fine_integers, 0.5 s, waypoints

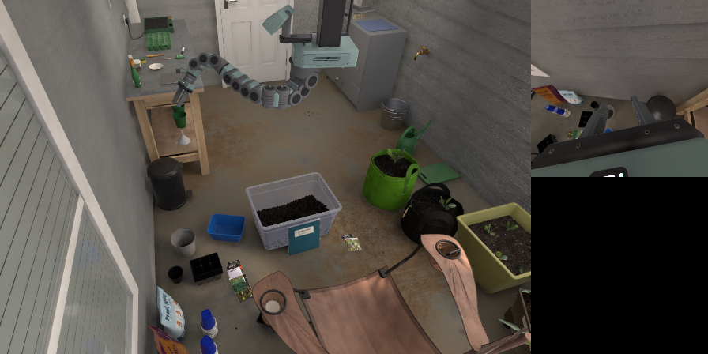R 853 -75 1013, 54 34 -77, 53 -85 0, 50. Base. Camera 425 1766 2032, -4 -75 -66, -100 6 0
85317,-7452,101296,-26780,-7674,-9718,4996,0,0,0

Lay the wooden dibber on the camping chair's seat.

85310,-7441,101289,-26787,-7672,-9698,4996,1315,-4372,-102
